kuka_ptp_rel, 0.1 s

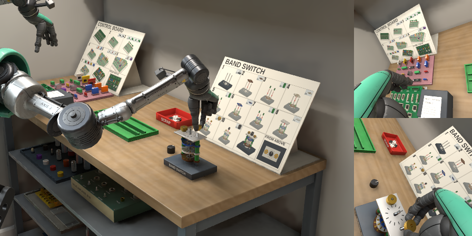R joints -43 63 90 72 90 -92 -45, 246 -727 996, -1 1 -100, 100 2 -1, 12, tips 15 33 124, 24 60 125, 6 61 125, -10 43 56, -22 41 51. L joints 121 13 -81 90 -105 96 -105, 507 -67 1127, 0 0 -100, -100 0 0, 96, tips 15 12 123, 21 -106 124, 4 -106 125, -13 -107 122, -28 -104 102. Torso joints 209. Base. Camera -1091 -1107 1525, 89 30 -34, 32 -95 1

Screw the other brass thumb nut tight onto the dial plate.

R: PTP_REL {A1 0.04, A2 0.05, A3 -0.14, A4 -0.05, A5 0.00, A6 0.10, A7 0.00}
R: GRIP(0.0)
R: SET_thumb({thumb_x -0.3, thumb_y -3.2, thumb_z 1.6})
R: SET_index({index_x 0.7, index_y 2.2, index_z 1.4})
R: SET_middle({middle_x 0.1, middle_y 1.7, middle_z 0.9})
